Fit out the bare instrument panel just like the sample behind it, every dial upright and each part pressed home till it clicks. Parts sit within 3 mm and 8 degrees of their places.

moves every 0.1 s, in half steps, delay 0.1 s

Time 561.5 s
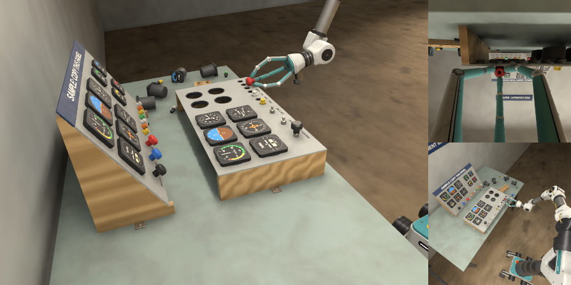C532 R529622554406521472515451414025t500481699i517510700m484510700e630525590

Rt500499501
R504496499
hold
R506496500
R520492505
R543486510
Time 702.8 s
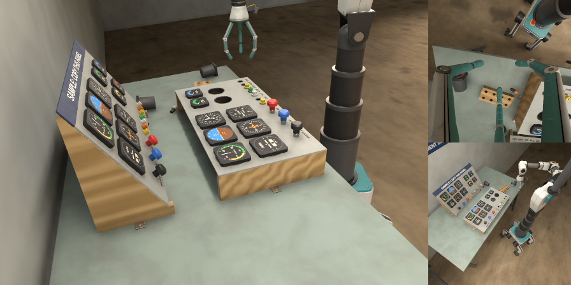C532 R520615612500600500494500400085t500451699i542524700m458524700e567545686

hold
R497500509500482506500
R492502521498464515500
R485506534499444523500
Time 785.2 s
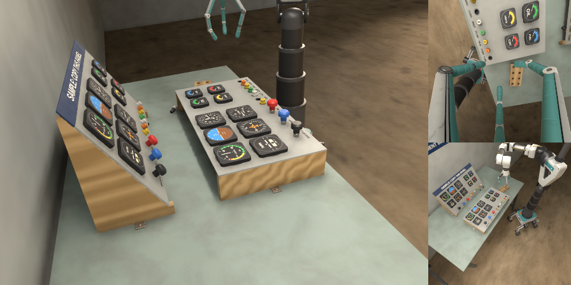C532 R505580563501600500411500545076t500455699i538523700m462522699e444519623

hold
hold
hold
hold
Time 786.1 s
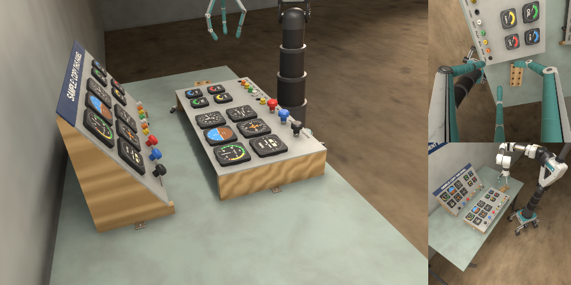C532 R505580563500600500411500545076t500455699i538523700m462522699e443519625

R410468478503506497500t500505500i494496499m506496500
R397472476505510494500t500502500i498499500m502499500
R399482475507512494500t500505500i494496500m506497500
R406490478507512494500t500502500i499499500m501500500
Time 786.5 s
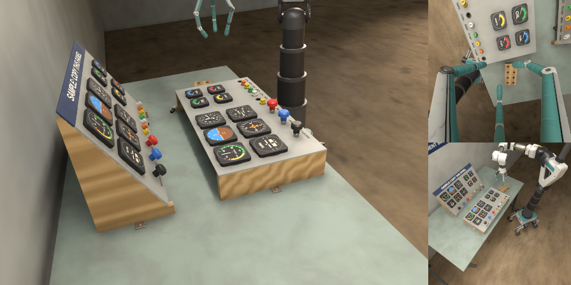C532 R491576560503600502412501548069t500458699i535521699m465520699e441517632

R401494477508514491500t500504500i495497500m505497500
R392496473510518491500t500501500i500500501m500500501
R390498474510518491500t500504499i495497499m505497499
R399500475510518493500t500502500i499500500m501500500
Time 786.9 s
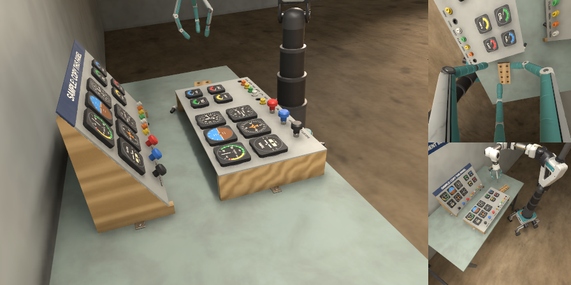C532 R475575556508599507417503556061t500462699i532518700m468519700e441517634

R408512477510516493500t500503500i495497499m505497499
R412528478512518492500t500501501i500500501m501499501
R419566480514520492500t500502500i497498500m503498500
R428600482516522491500t500509499i489494498m510494498
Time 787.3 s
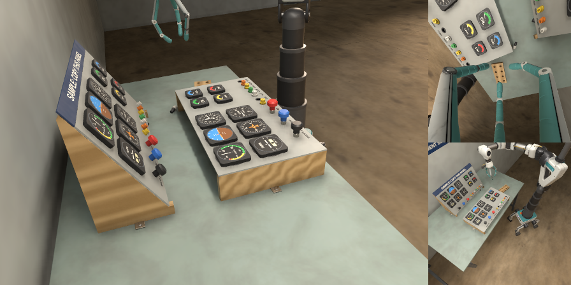C532 R459578552515598512423503564054t500465699i528517700m472516699e442519630

R442630486517522493500t500501500i499499500m501499500
R457644490515522494500t500508499i491495498m509495498
R467650493515520494500t500500501i503502501m497502501
R473652493513520494500i501501501m499501501
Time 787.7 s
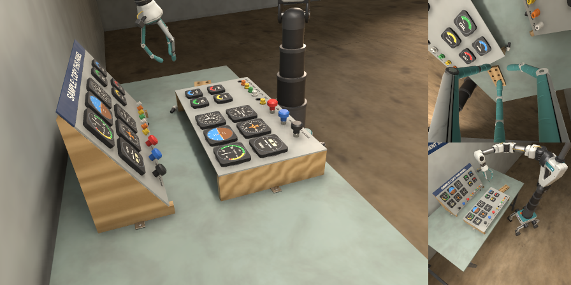C532 R450598549522596520432501573036t500473699i520512698m480512698e445527623

R476652495513518494500t500500501
R478648496513518494500t500502500
R485628500511514495500t500505499i494496499m505497499
R495602506508510498500t500501500i500499500m501499500
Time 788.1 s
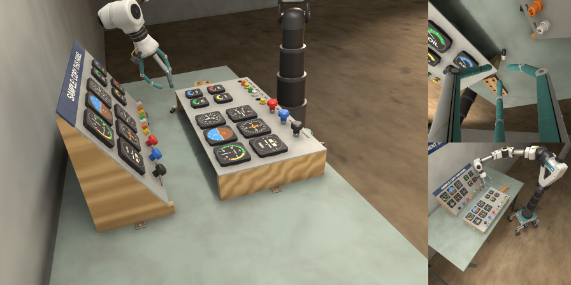C532 R446623549529593525439497580041t500473700i523514699m477514699e452537614

R502564506
R504534505m498501501
R505514503i501501500
hold
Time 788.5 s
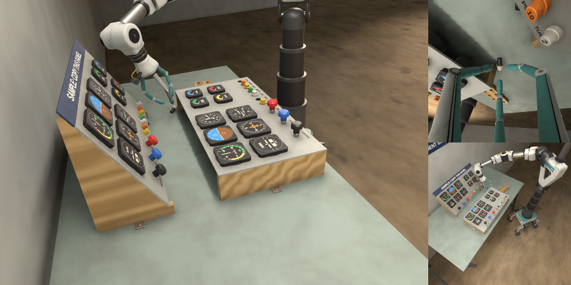C532 R445634549530592527442496581039t500474700i523513699m478513700e455541611

R503500503500502500500
hold
hold
hold
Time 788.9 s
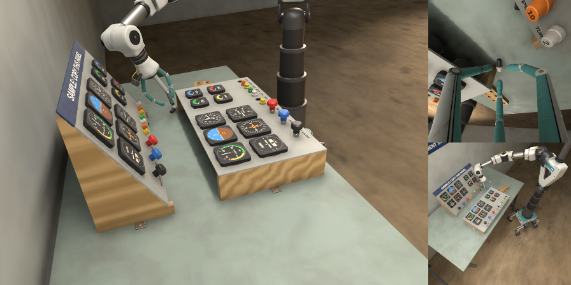C532 R445635549530592526443496582039t500474700i523513699m477513700e455542611

hold
R504496501
R507506504
R513526509
R519542513t500502499i497499499m503498499
R522548517t500507498i491495498m509495497
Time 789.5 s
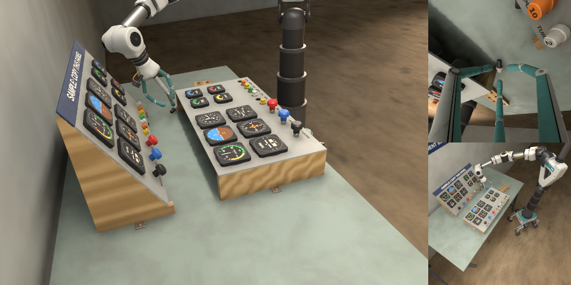C532 R447638550530592526443496582038t500475699i522513699m478513699e455543611

R519540515t500502500i498499500m503499500
R513524509t500506499i493496498m507496498
Rt500497501i504502501m496502501
hold
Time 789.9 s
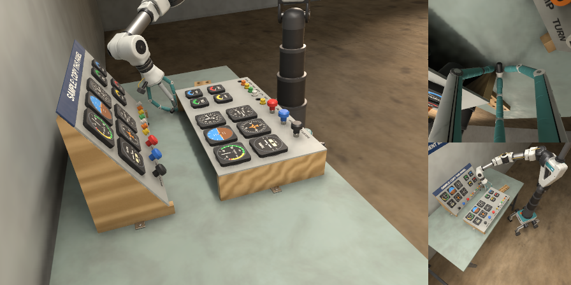C532 R449644552531591526443495582026t500480698i516510698m484510698e456546612

Rt500502501i499499502m497502502
Rt500504500i498498501m499501501
Rt500505500i497498500m499500500
Rt500504500i496498500
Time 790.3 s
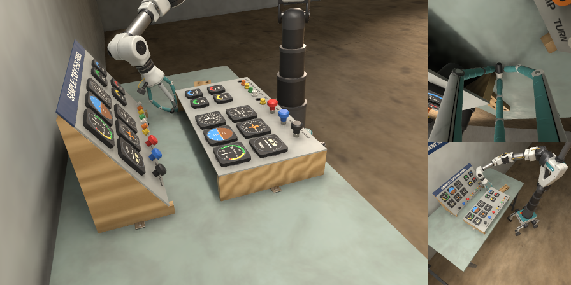C532 R449644552530592526443496582027t500481699i516509699m480512700e456546612

Rt500504500i496498500
R503496503t500504500i497498500
Rt500504500i496498500
Rt500504500i496497500
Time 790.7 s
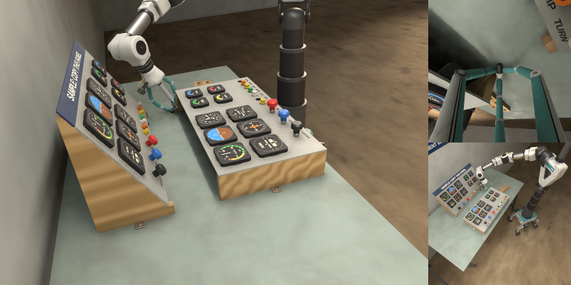C532 R449644552530592526443496582022t500486699i512508700m479512699e456546612

Rt500504499i495497498m505497499
Rt500511495i486491493m515492495
Rt500518492i477485488m523487491
Rt500516494i480486490m519490493
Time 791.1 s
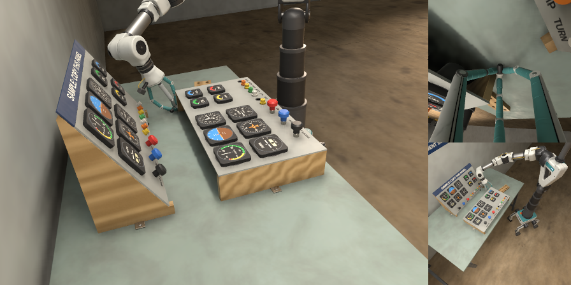C532 R449644552531592526443496582016t500489698i510508699m483509698e456546612

R499484502500498500500t500511496i485487493m514493495
R491460505498496501500
R482452516498488501500
R475462536500480500500
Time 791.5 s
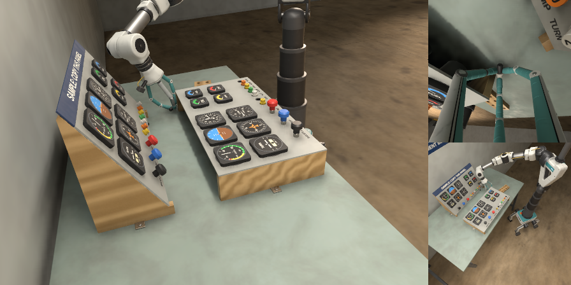C532 R447640552530592526441496581016t500488698i510507699m484509698e454544614

R472480554500474500500
R471490563500470500500
R473502564500470500500
R478512559502474499500
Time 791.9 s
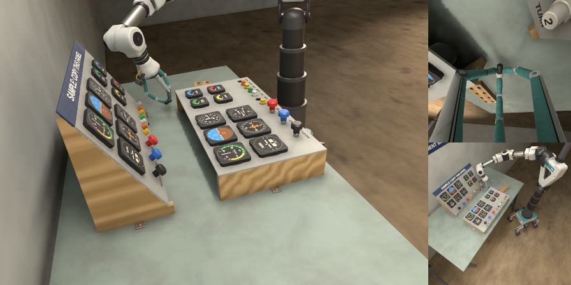C532 R442638561525592531429496570016t500488698i510507699m484509698e450541620

R483524542502480499500
R493532525i485486492
R498528513t500506498i492493497m507497498
R502518506t500501500i500501500m500500501
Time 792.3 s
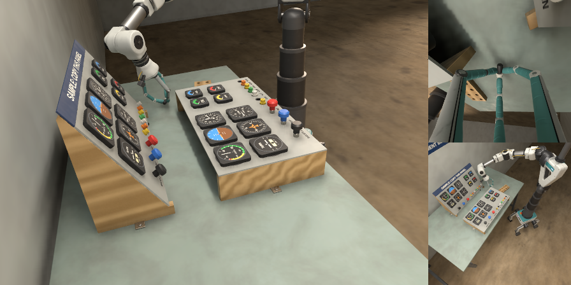C532 R439643567523591533423496564016t500488698i511507699m484509698e450543622

Rt500499500i501501500m499500500
Rt500499500m499501500
Rt500498500i501500500m498501500
Rt500497500i502501500m498501500
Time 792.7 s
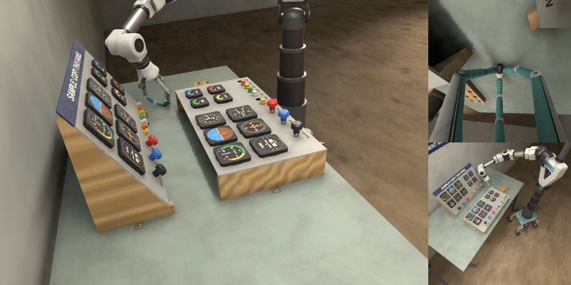C532 R439644567523591534423496564020t500486698i512508699m482510699e450543622

Rt500493500i507503500m496503500
Rt500493500
Rt500495501m499501501
Ri503501501m501499501
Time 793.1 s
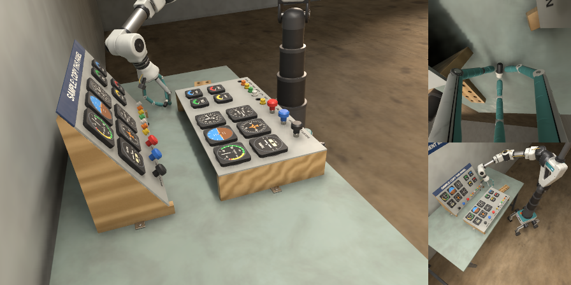C532 R439644567523591534423496564032t500478699i517511699m478513699e450543622

Ri503501501m503498501
R502496501i504501501m502499500
hold
R502494499i504501501
R499482498i504501501
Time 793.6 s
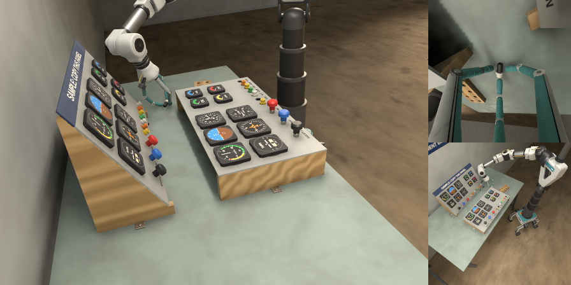C532 R439644567523591533423496564032t500477699i519511699m480511699e450543622

R497462497
R499450504i501500500
R506452521i499500500
R513462538i498499500e476474547
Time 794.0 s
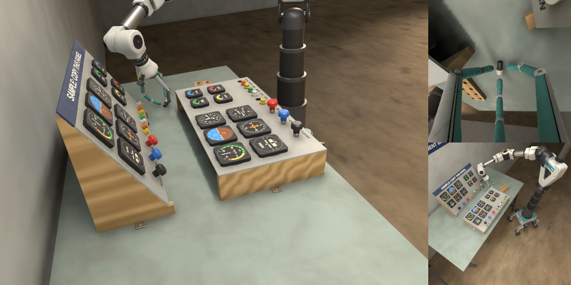C532 R438639567523592533423496564034t500477699i522512700m480511699e448540624

R519468549
R520472555500500500500
R523472556
R519476549
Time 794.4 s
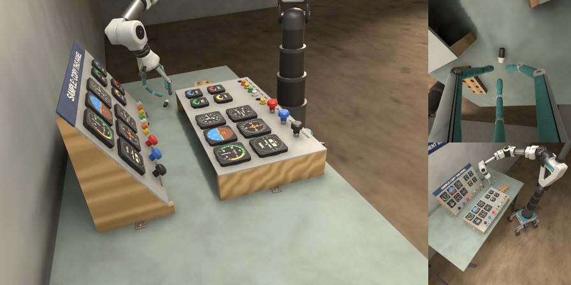C532 R441634574522592533423496564032t500477699i520511700m480511699e444536634

R513484531
hold
hold
hold
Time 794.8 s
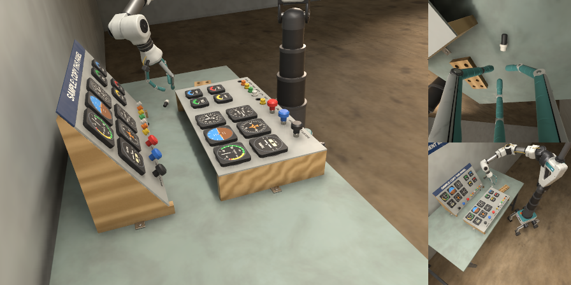C532 R442632579522592533423496564032t500477699i520511700m480511699e442535638

hold
hold
R502496501
R501498502
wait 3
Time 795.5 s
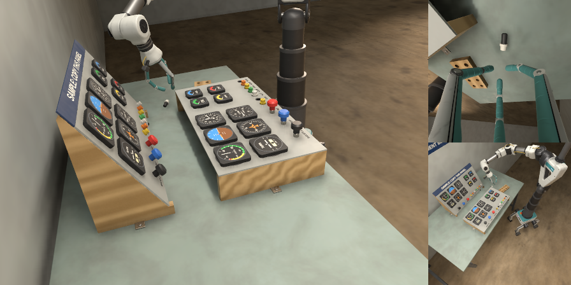C532 R442632579523592533423496564032t500477699i520511700m480511699e442535638

hold
B493504500
B480510500
B466517500
B456523500
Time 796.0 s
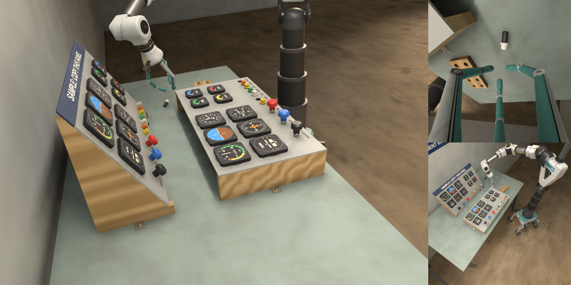C532 R445633583523591534423496564032t500477699i520511700m480511699e448535644

B450527500
B449527500
R504496499 B453524500
B462519500
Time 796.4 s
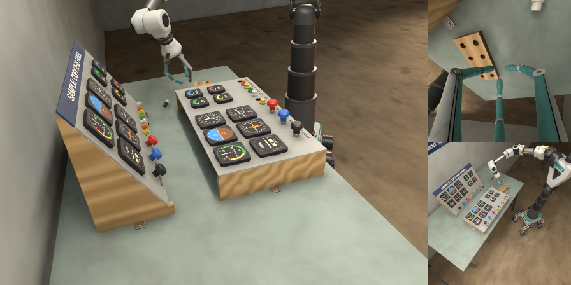C532 R464632599522592533423495564032t500477699i520511700m480511699e466535660

B473513500
B487505500
hold
hold
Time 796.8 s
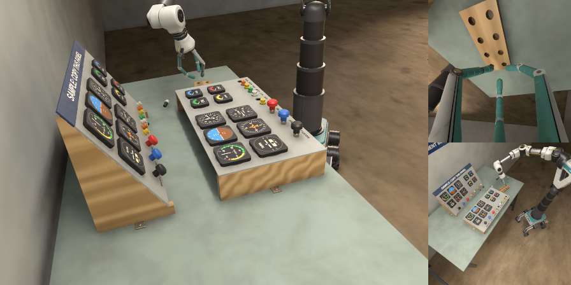C532 R472631607522592533423495564032t500477699i520511700m480511699e471535665

hold
hold
hold
hold
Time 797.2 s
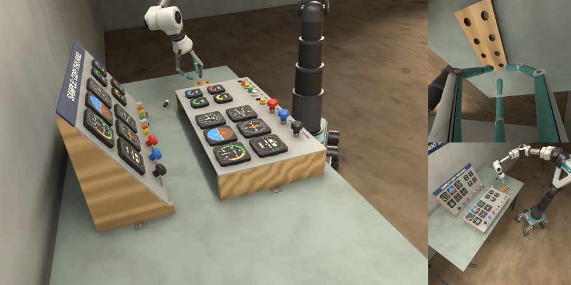C532 R470632607523592533423496564032t500477699i520511700m480511699e471535666

hold
hold
hold
hold
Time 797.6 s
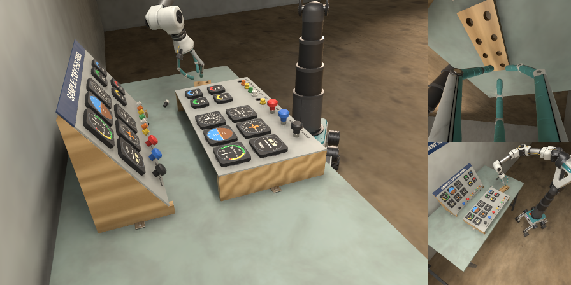C532 R471632607522592533423496564032t500477699i520511700m480511699e471535665

R492498494487512506500
R479498485472526512500
R465500479457540517500
R457502475447548518500
R457502473444550516500
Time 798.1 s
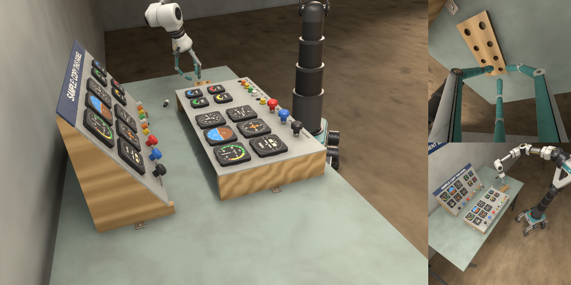C532 R467633603520597516433502574032t500477699i520511700m480511699e469532677

R462502471448548515500
R467500474453542512500
R472500477457536509500
R469504478454538505500
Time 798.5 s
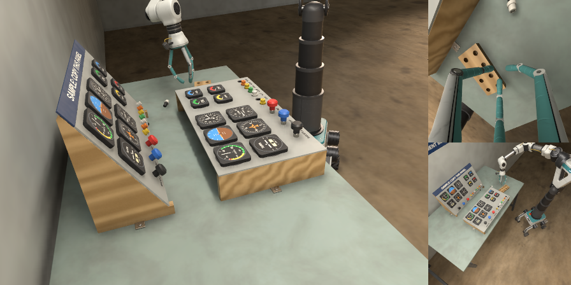C532 R460634596512598484453520586032t500477699i520511700m480511699e468528690

R465506475451540502500
R466506477452540500500
R470504477454534499500
R475504478457530496500
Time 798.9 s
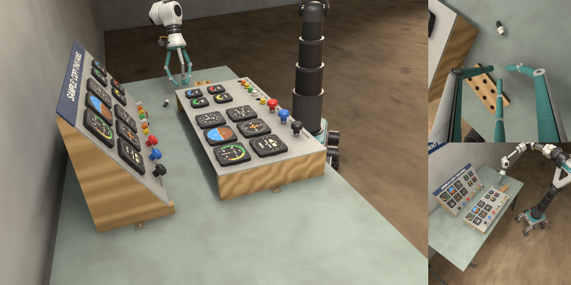C532 R454635590506590457472542586032t500477699i520511700m480511699e469525698

R475502478457528496500
R475502478459528495500
R476504482466524498500
R481506485472520498500
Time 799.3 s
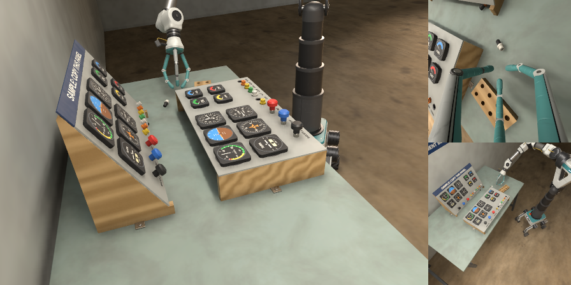C532 R449635585500578437486562577032t500477699i520511700m480511699e470527703

R484504488476516497500
R488504487478514496500
R486502489479514498500
R487504491480514495500
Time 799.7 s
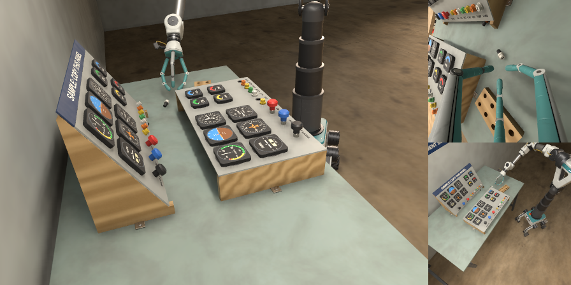C532 R446635582496569428494572569032t500477699i520511700m480511699e473535707

R485504490476518495500
R479506485469520493500
R480506487467520495500
R481504493476516497500
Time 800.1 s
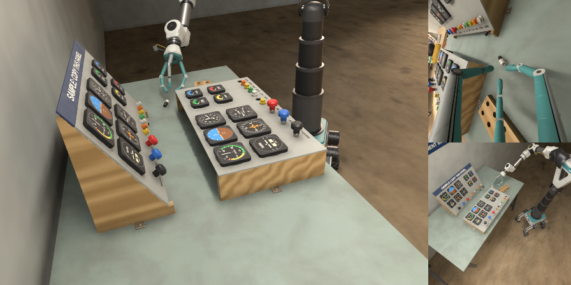C532 R443636579492559419503581559032t500477699i520511700m480511699e481552712

hold
R497496497494504500500
R501496498
hold
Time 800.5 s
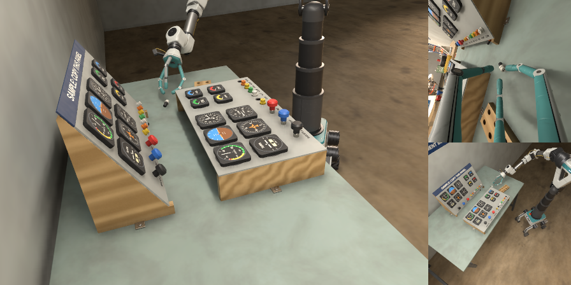C532 R441636578488552416507585552032t500477699i520511700m480511699e485559714

hold
hold
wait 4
R505512482500510500500
R504526463500518500500
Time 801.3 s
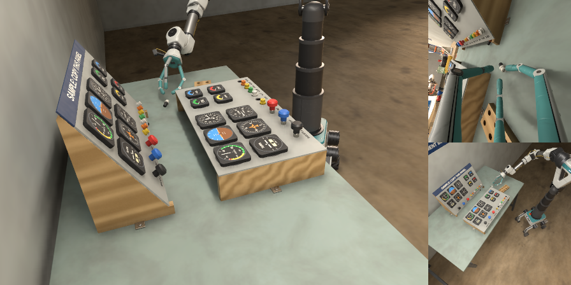C532 R441636578488552415507586551032t500477699i520511700m480511699e485560713

R504536455500518500500
R499532461
R498528473
R500524487
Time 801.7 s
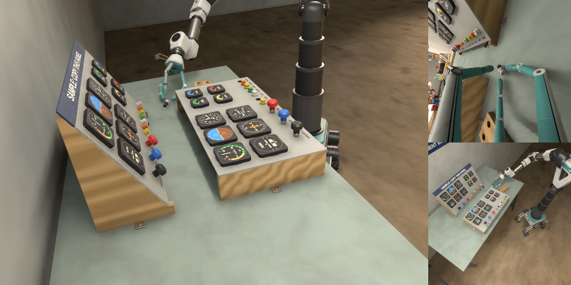C532 R440642572481552417512586550032t500477699i520511700m480511699e488567707

R501516496
R502512499
Ri500502500
Ri500503500
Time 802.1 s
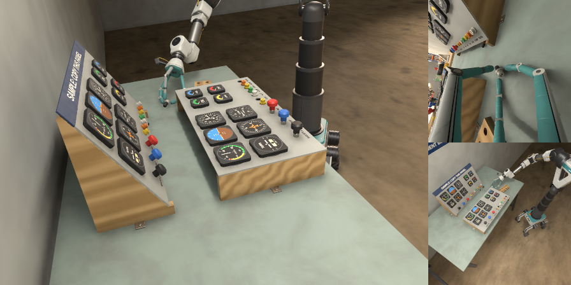C532 R440644570480552417512586550030t500477699i520508699m481509699e489569706

Ri500505500m499504501
R502504501t500503500i497503501m502503501
Rt500505500i496501501m504501501
Rt500505500i495501501
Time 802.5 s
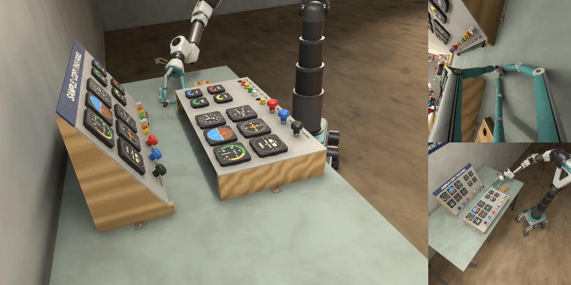C532 R440645570480552417512586550026t500481699i518507699m482507699e489569705

Rt500505500i495500500m505501500
Rt500505500i494500500m505501500
Rt500505500i495500500m505501500
Rt500499500i495500501m504500501
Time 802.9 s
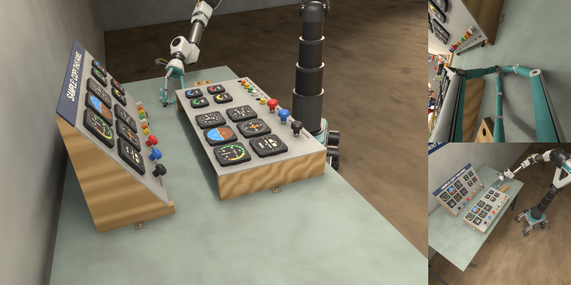C532 R440645570480552417512586550016t500485700i512505699m487505699e489569705

Rt500504499i496500499m504500500
Rt500511496i489495495m511496496
Rt500517494i482491492m518492492
Rt500518493i480490491m520491491
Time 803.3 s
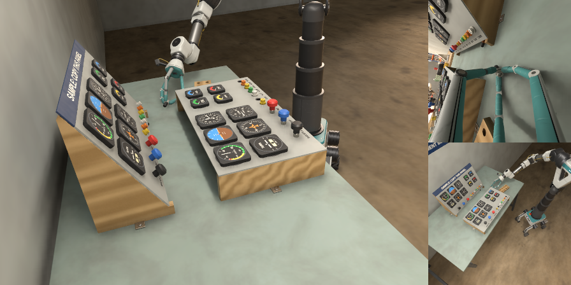C532 R440645570480552417512586550013t500486699i511504699m488505699e489569705

Rt500517494m520490491
hold
Rt500515495i480489491
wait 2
R508466512500504494500
R516434518500508487500
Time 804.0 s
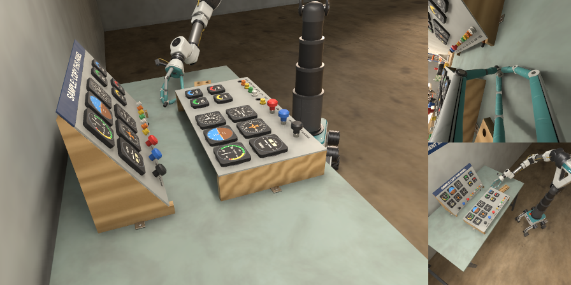C532 R440645570480551417512586550012t500487699i511505699m488505699e489569706

R522412517502516479500
R529412508501520468500e452408527
R535418500502528458500e451408512
R543424496504534449500
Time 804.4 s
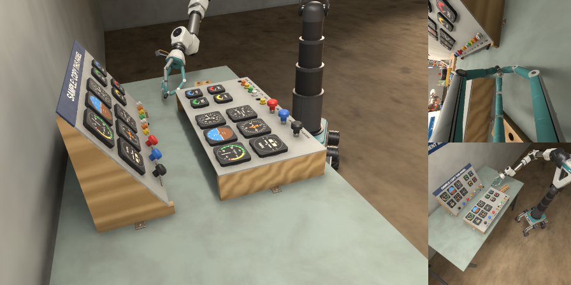C532 R442633572480554419527583549012t500487699i511505699m489505699e482555711

R551424495505540440500
R557428496506546436500
R561434495506550434500
R565444493506552434500
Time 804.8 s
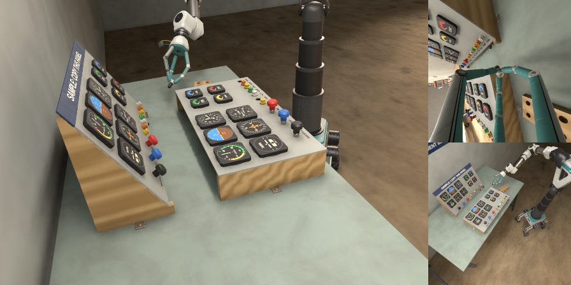C532 R450622572481563424563567540012t500487699i511505699m489505699e475540710

R567456493506554436500e490482488
R566466491507554440500e498506486
R562478492507548446500
R556484492507542454500
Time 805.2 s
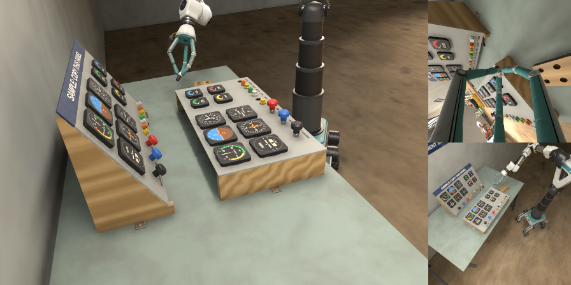C532 R460616571484572432591538518012t500487699i511505699m489505699e474539708

R555490494506542457500
R557494494508546456500t500514496m520488491
R564494492509554452500
R570494490508558448500
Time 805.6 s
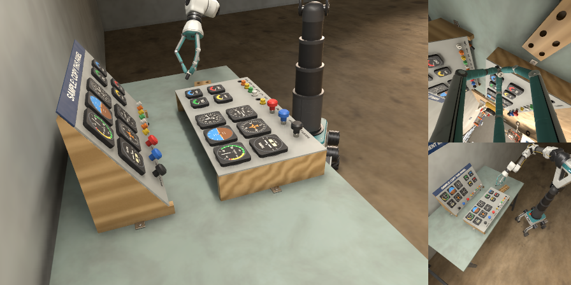C532 R469615570487578439599513495012t500487699i511505699m488505699e476546704

R574494489509564447500
R574496491510566449500
R574496489513566450500
R572496489513566452500
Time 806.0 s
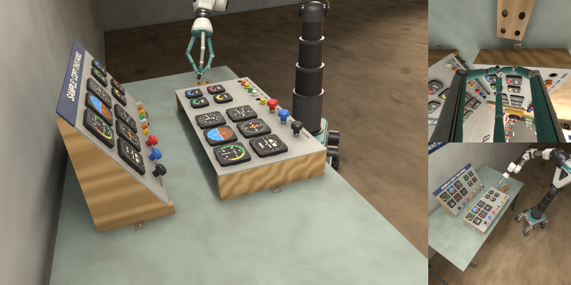C532 R481615569490584447591486460012t500487699i511505699m488504699e480558697

R566494489513560459500
R558494491511554466500
R554494492512552469500e533552451
R558496493511554467500
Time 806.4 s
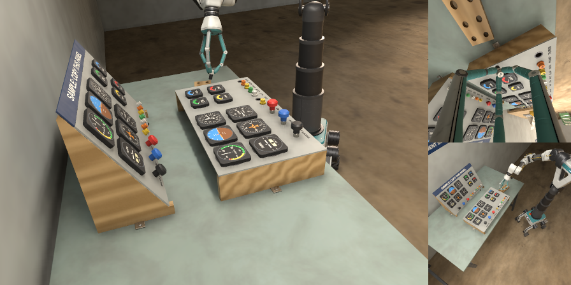C532 R491615568494590456567471432012t500487699i511505699m488504699e485568688

R568496490513560465500
R576494488514564463500
R580492489515560466500
R580492489512552471500
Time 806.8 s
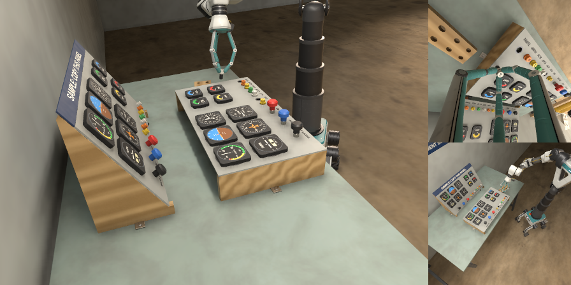C532 R502615567499593464534466412012t500487699i511505699m488504699e493577678

R575498493509538481500
R565506493507524488500i481488491m521489490
R547508497504514493500
R530506497
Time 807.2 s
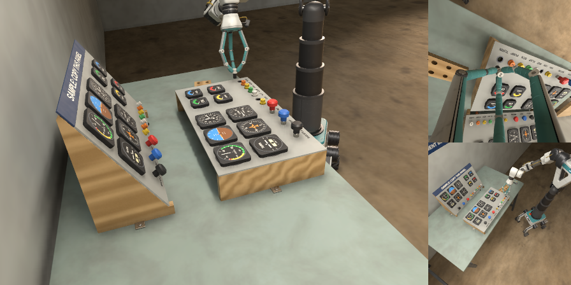C532 R513615566502595469511469406012t500487699i511504699m489504699e499582671

R516502499
hold
hold
Ri479490491m519489491
